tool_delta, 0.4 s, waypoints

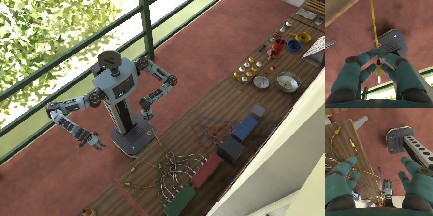R -507 1457 645, 22 96 16, -59 0 81, 89, tips 19 -52 131, 19 52 131, -19 52 131, -19 -52 131. L -199 1673 956, 0 100 1, -96 0 -28, 0, tips 19 2 131, 19 -9 132, -19 -12 130, -19 12 131. Base. Camera 2594, -4 85 53, 100 5 0

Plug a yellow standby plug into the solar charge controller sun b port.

R500500500500500500501i500500499m500500500r500500500 L500500500t500478486i500534478m500529482r500470482 B489504499
